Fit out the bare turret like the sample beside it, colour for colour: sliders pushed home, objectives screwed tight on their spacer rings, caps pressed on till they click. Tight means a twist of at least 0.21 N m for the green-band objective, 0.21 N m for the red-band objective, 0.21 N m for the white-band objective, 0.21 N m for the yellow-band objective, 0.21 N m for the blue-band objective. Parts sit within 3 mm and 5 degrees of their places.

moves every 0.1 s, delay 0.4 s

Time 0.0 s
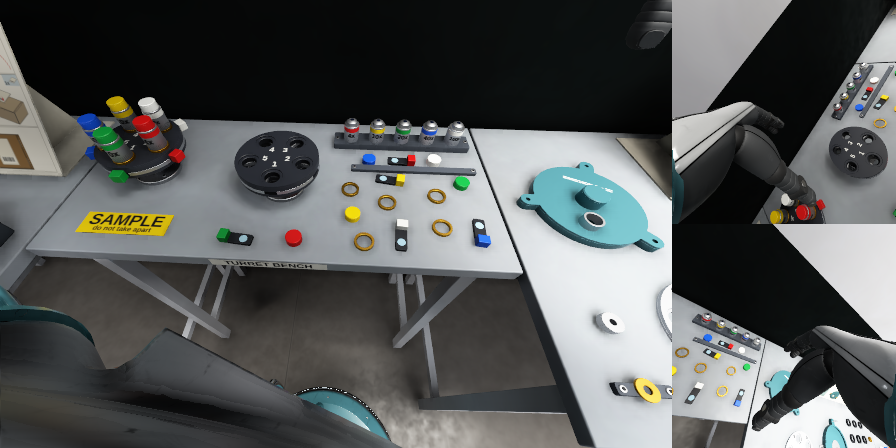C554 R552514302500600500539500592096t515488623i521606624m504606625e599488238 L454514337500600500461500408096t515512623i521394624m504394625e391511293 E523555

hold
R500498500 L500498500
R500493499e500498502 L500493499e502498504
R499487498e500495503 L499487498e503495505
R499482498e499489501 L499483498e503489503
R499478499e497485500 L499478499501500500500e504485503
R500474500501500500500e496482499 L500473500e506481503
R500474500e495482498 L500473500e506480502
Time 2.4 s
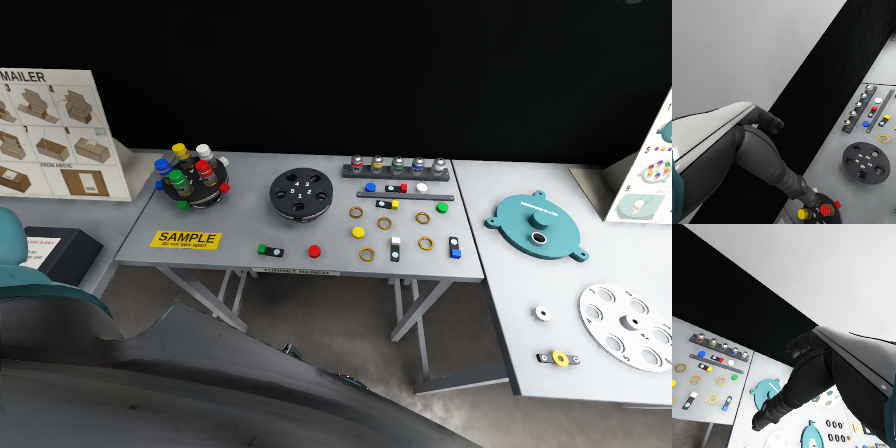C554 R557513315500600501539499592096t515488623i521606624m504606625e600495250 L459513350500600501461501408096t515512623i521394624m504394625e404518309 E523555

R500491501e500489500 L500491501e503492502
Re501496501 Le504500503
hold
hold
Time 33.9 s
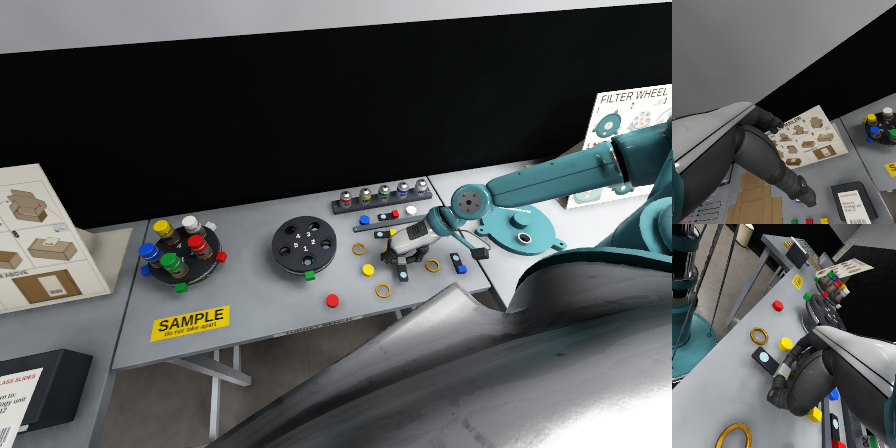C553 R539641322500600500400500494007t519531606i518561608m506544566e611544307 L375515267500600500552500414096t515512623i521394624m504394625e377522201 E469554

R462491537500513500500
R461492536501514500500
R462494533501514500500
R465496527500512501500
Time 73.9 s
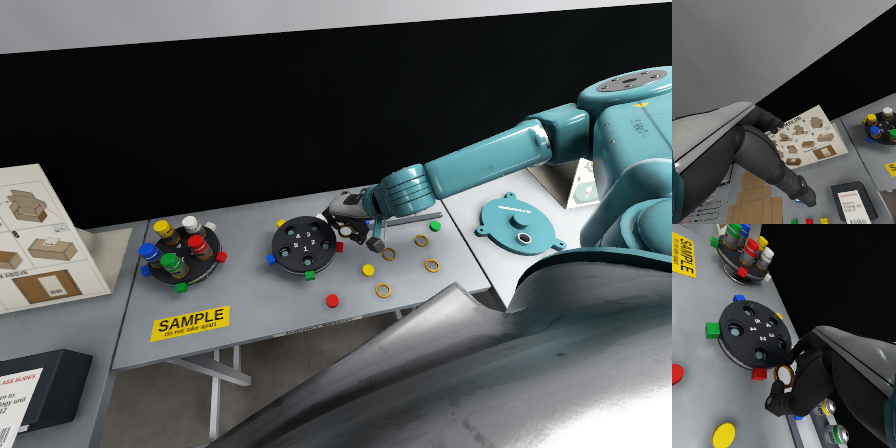C553 R507624328500600500421500561017t517524607i517568608m506544563e592548323 L375516267500600500552500415096t515512623i521394624m504394625e376522201 E469554

R499503500
hold
hold
hold
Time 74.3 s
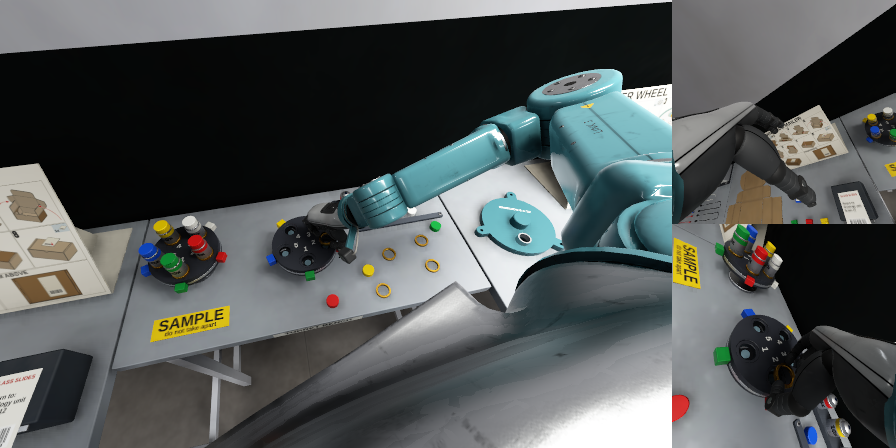C553 R496626325500600500421500561017t517524607i517568608m506544563e582551327 L375516267500600500552500415096t515512623i521394624m504394625e377522201 E469554

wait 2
R500504500
R499507500
R499506499
R500504500t499506498i501493497m500501500
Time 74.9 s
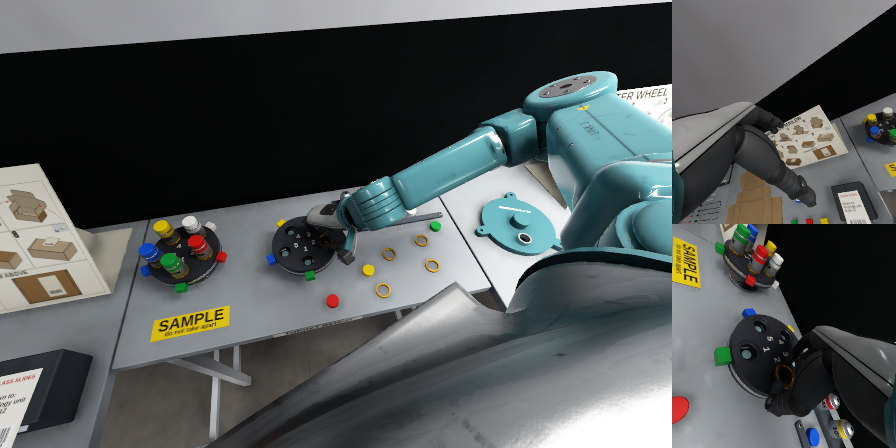C553 R496627325500600500421500561017t517524607i517568608m506544563e582552327 L375516267500600500552500414096t515512623i521394624m504394625e377522200 E469554

R500503500t500502499i501497499
R500502500t500499500i500501500m500499500
Rt500498500m500499500
Rt500497500i500502500
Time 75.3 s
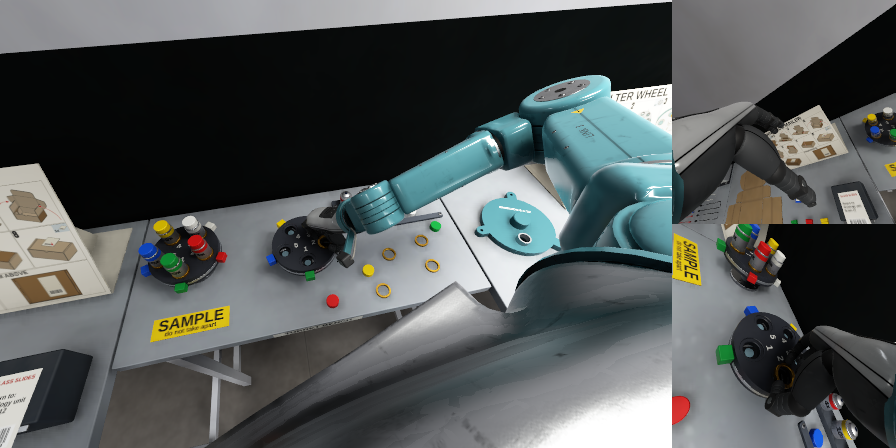C553 R496629325500600500421500561017t517524607i517568608m506544563e581553327 L375516267500600500552500415096t515512623i521394624m504394625e377522200 E469554

Rt500497500i500503500
Rt499495500i499506500
hold
Rt500496500i499505500
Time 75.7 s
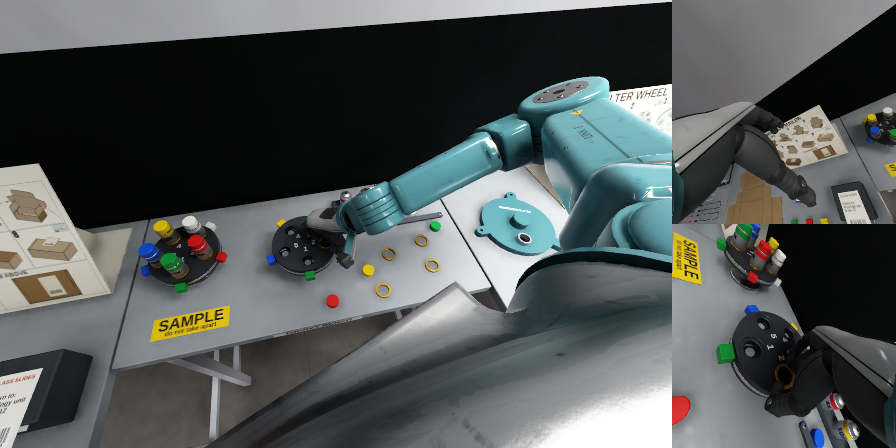C553 R496630325500600500421500561019t517522607i517569608m506544563e581553327 L375516267500600500552500415096t515512623i521394624m504394625e377522201 E469554

R500500500t499495500i499506500m500500502
R500495500t500495501i499507500m500500506
R502490498t499495501i499503500
R512486492501497500500t500499500i500499500m500500506
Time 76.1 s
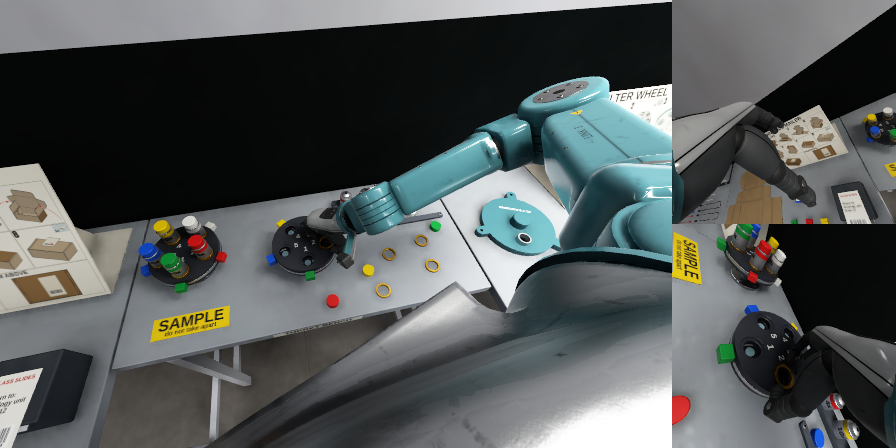C553 R496630325500600500421500561026t516518606i517574607m506544563e581553327 L375516267500600500552500415096t515512623i521394624m504394625e377522201 E469554

R523487485501493500500t500502499m500500506
R533496480500491500500
R538506476499489500500e538491479
R539513475500488499500t500501500
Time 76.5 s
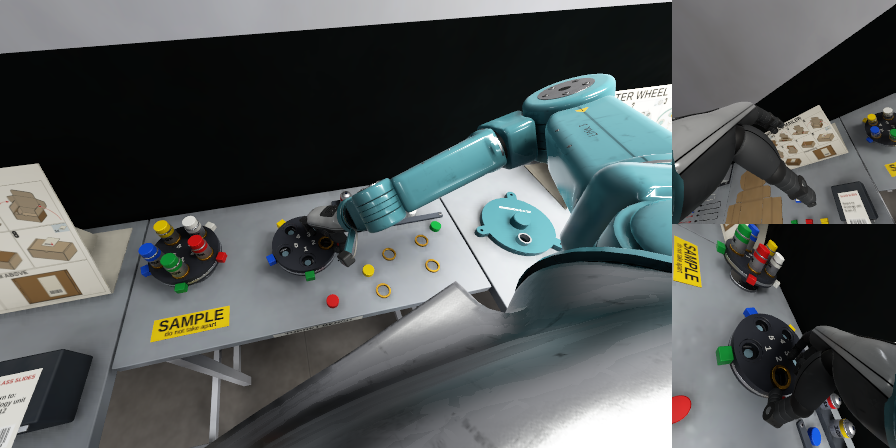C553 R496628324500600500421500561033t516513608i516580607m506543568e582552327 L375516267500600500552500415096t515512623i521394624m504394625e377522200 E469554

R538517475500488499500m500500501
R537521476499489500500
R534523479499491500500
R526522484500493500500
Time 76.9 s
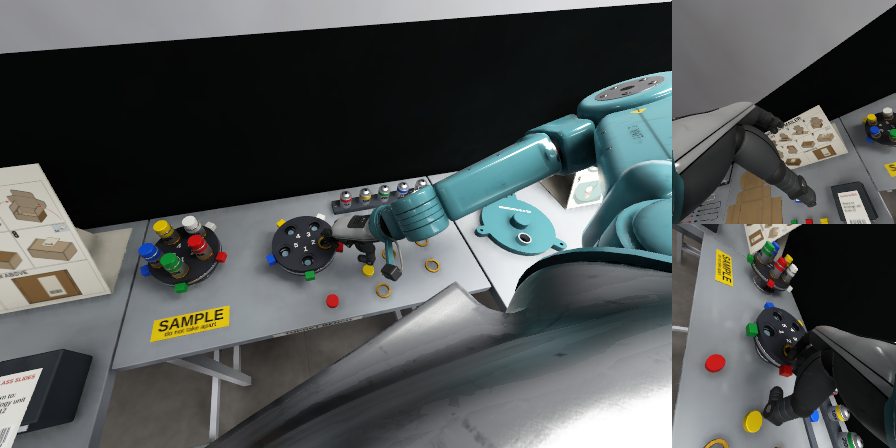C553 R511627315500600501413499549030t516516607i516578607m506543574e596549320 L375515267500600500552500414096t515512623i521394624m504394625e377522200 E469554

R517519489500495500500
R510514494500497500500
R505510497
R501506499
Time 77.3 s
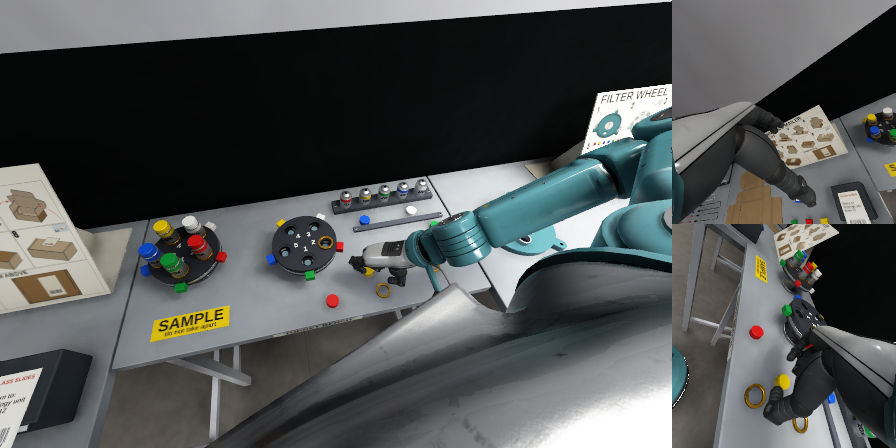C553 R526635305500600501406500535029t516516607i516578607m506543574e608548310 L375515267500600500552500414096t515512623i521394624m504394625e377522201 E469554

R500503500
hold
hold
hold
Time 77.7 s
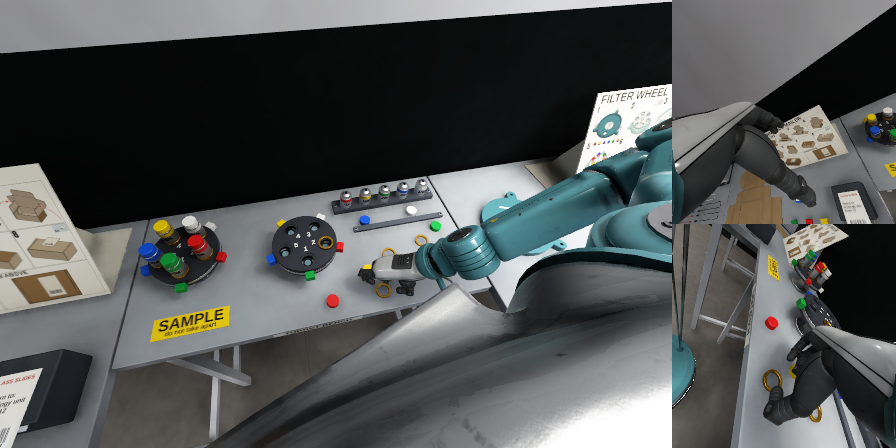C553 R530641303500600501405499531029t516516607i516578607m506543574e610549308 L375515267500600500552500415096t515512623i521394624m504394625e377522201 E469554

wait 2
R500507501499499499500
R500515501t500502499i500497500
R500518501t501504499i501495500
R500516500t501506499
R500510499t501505500i501495500
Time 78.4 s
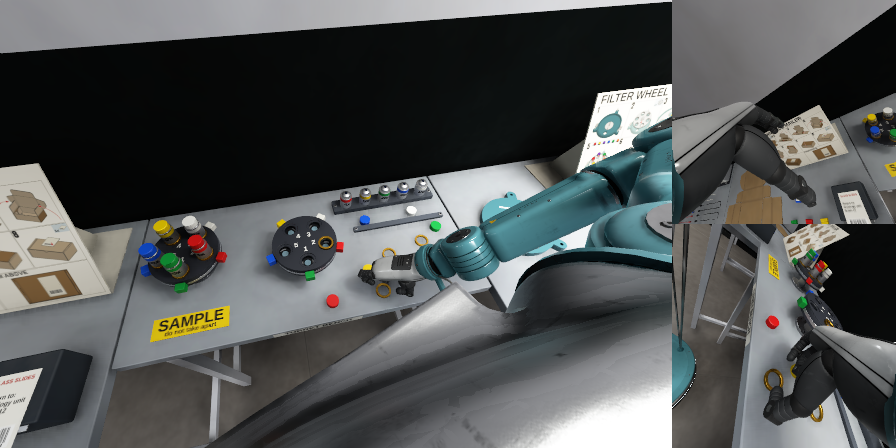C553 R530642303500600501405500531029t516516607i516578607m506543574e610549308 L375515267500600500552500414096t515512623i521394624m504394625e377522201 E469554

Ri500495500
hold
Rt500501500i500496501
Rt500501500i500496501
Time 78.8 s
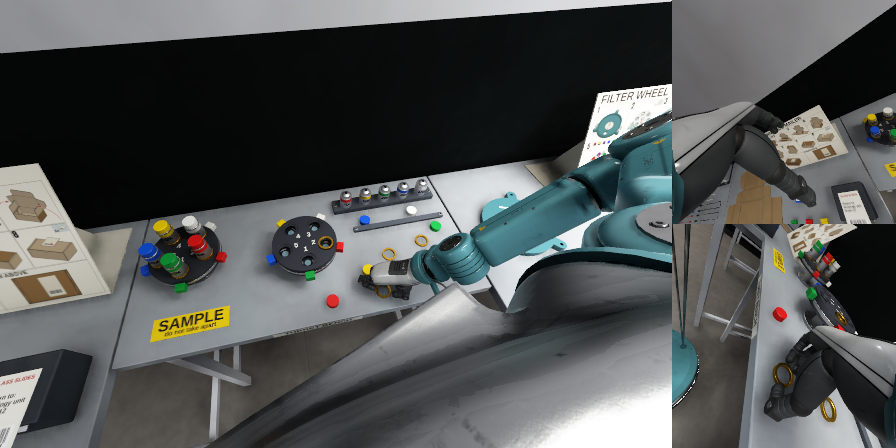C553 R530649303501600500405501531023t516521606i517573607m506543574e606553310 L375515267500600500552500415096t515512623i521394624m504394625e377522200 E469554

Rt500499500i500500501
R501501500t500502499i500498499m500500499
Rt500506498i501495498m500500497
Rt500508498i501493497
Rm500500497
Rt501509498i502491497m500500497
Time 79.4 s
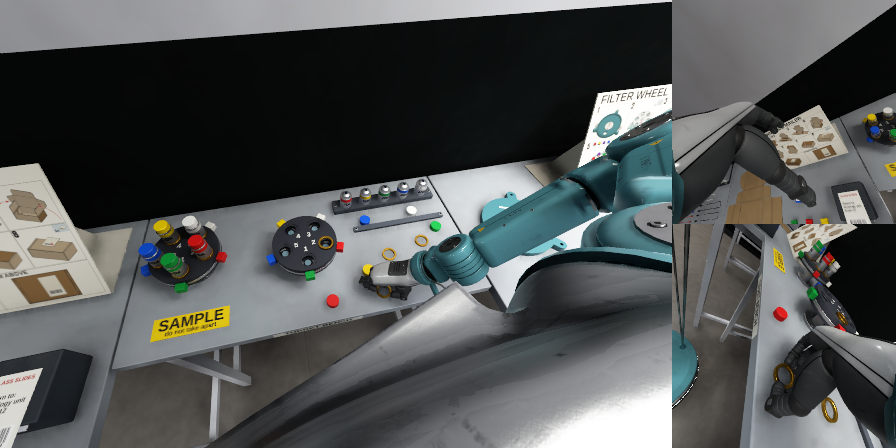C553 R530649303500600500405500531018t517522607i517568608m506543574e606553310 L375515267500600500552500414096t515512623i521394624m504394625e377522201 E469554

Rm500500497
R500500500m500500497
R500495500
R500488501m500500497
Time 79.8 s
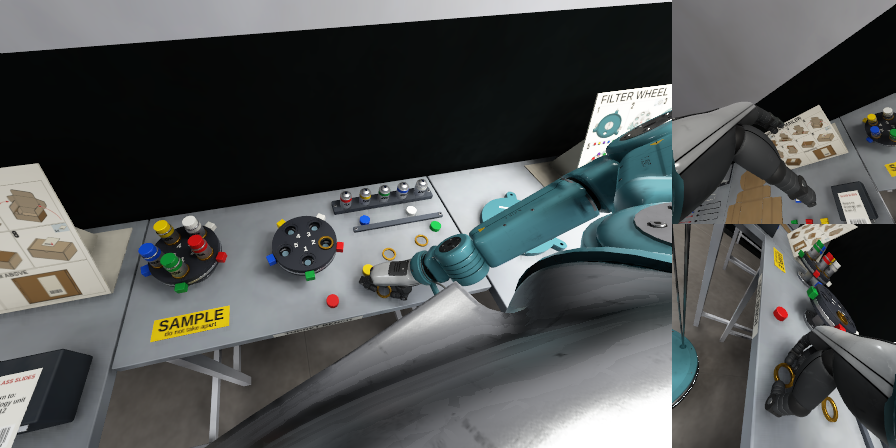C553 R530649303500600500405500531018t517523606i517569607m506543571e606553310 L375515267500600500552500415096t515512623i521394624m504394625e377522201 E469554

R495475505t500506498i500493498m500500497
R489465509t500504498i500496499m500500497
R480463516m500501498
R472467524
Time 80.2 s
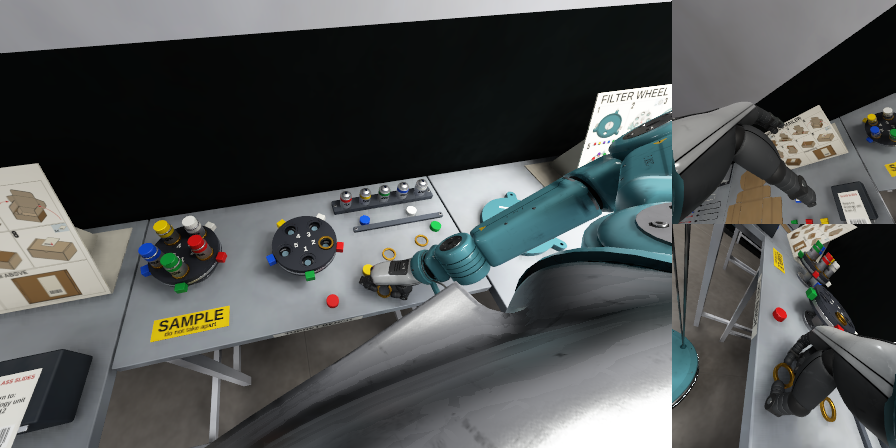C553 R530648303501600500405501531018t517523607i518568608m506544568e607552310 L375515267500600500552500415096t515512623i521394624m504394625e377522200 E469554

R466473529m500501499
R463479530
R461484531500500501500
R461488533
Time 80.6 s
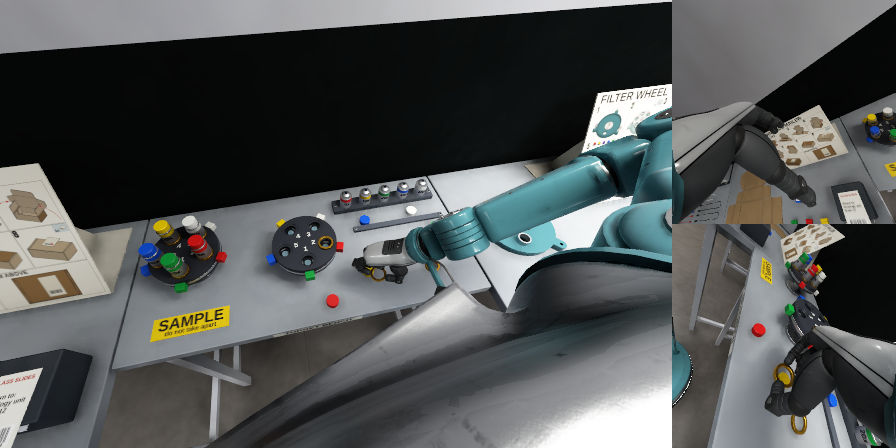C553 R525635307501600500405501531017t517524607i517568608m507544564e609547309 L375515267500600500552500415096t515512623i521394624m504394625e377522201 E469554

R460492533e462494525
R461496532
R467502528i501495498
R474506521t500504498i501494497
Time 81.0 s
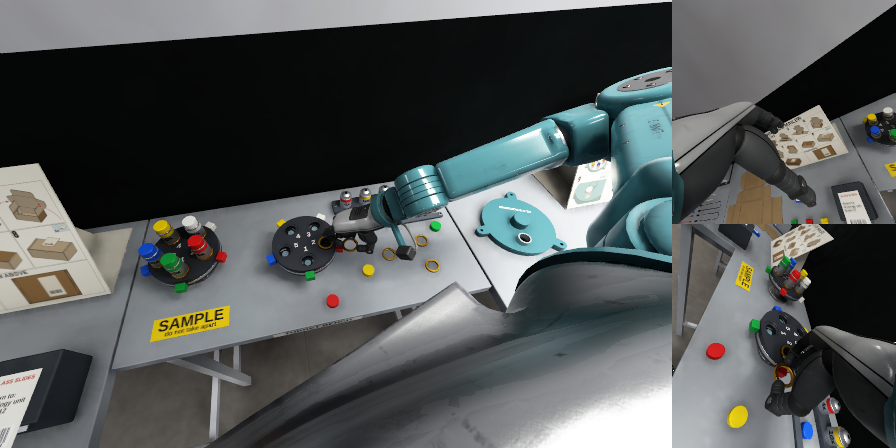C553 R508625322500600500405500531018t517524607i517569608m506545564e598546319 L375515267500600500552500415096t515512623i521394624m504394625e377522201 E469554

R484508513t500505498i501493497
R493507506t500506498i501492497m500500499
R498505502t500505498i501493497
R500504501t500503499i500495498
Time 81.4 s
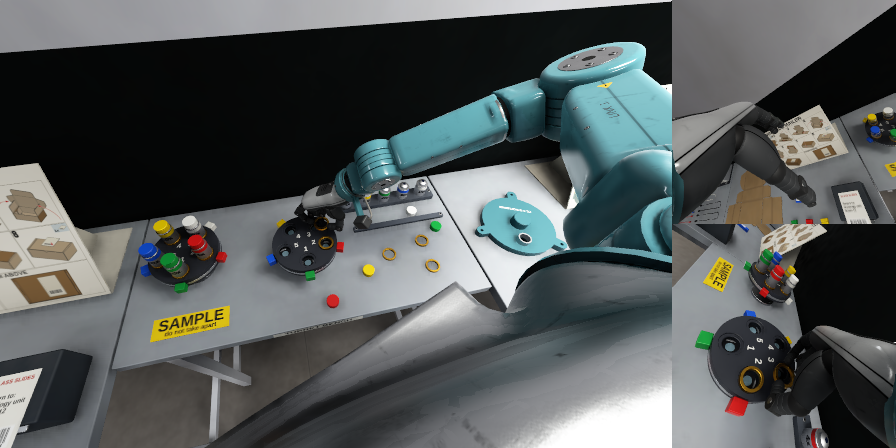C553 R492624335500600500405500531018t517524607i518569608m506545563e582544328 L375515267500600500552500415096t515512623i521394624m504394625e377522200 E469554

hold
Rm500500501
hold
hold
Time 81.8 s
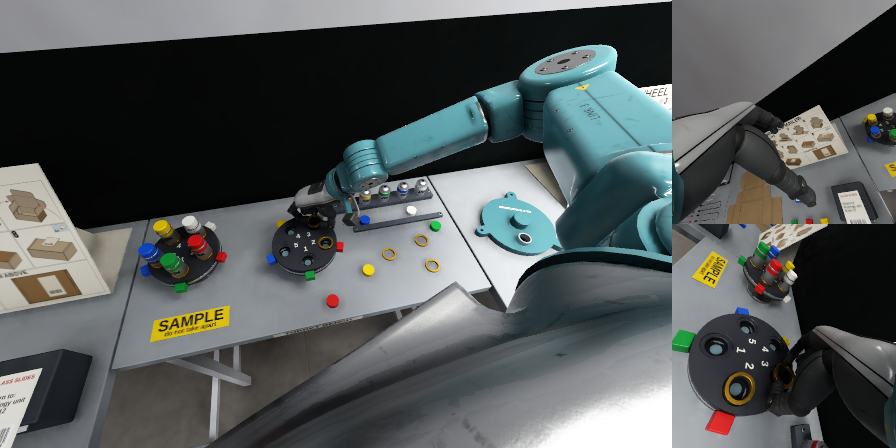C553 R489627337500600500405500531018t517524607i518568608m506545563e577545330 L375515267500600500552500414096t515512623i521394624m504394625e377522201 E469554

hold
R499503499
R498505499500501500500
R498505499
R499504500t500502499i501496499
R500503500t500501500i500499500
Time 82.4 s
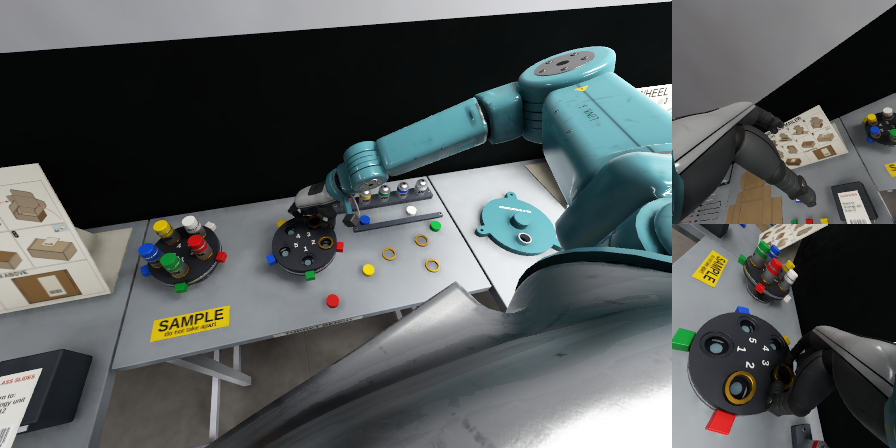C553 R489627337500600500405500531018t517524607i517568608m506545564e577546330 L375515267500600500552500414096t515512623i521394624m504394625e377522201 E469554

Rt500499500i500501500
Rt500498500
Rt500497500i500503500
Rt499496500i499506500m500499505
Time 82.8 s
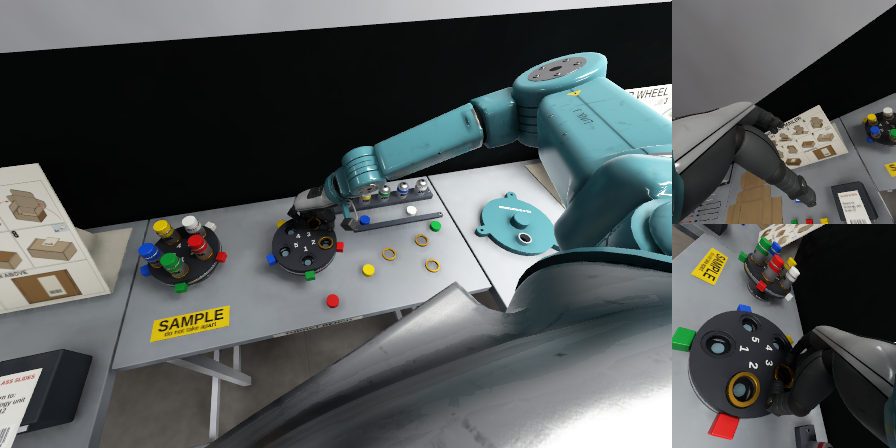C553 R489630337500600500405500531018t517524607i517568608m506545564e576547330 L375515267500600500552500415096t515512623i521394624m504394625e377522201 E469554

Rm500500506
Rt499498499m500500506
Rm500500506
Rt500498500i500502500
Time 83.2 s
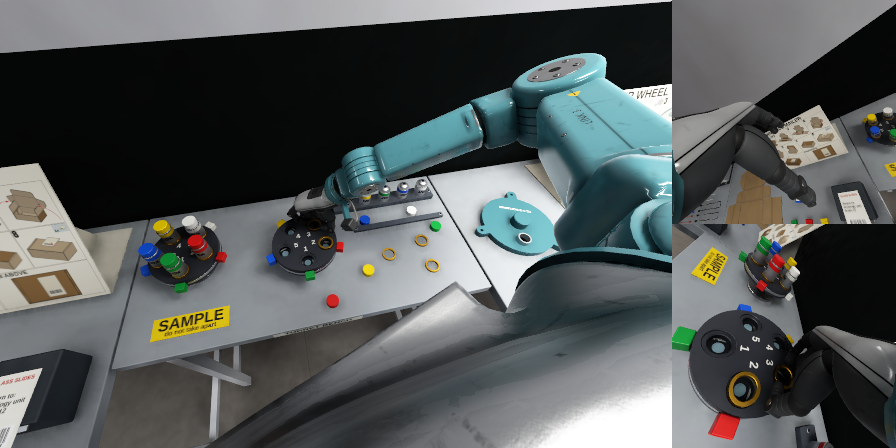C553 R489630337500600500405500531021t517521607i517570608m506545564e576548330 L375515267500600500552500415096t515512623i521394624m504394625e377522201 E469554

R500495500t500497501i500503500m500499503
R503489499500499500500
R516484497500495500500m500500501
R532484493500490500500
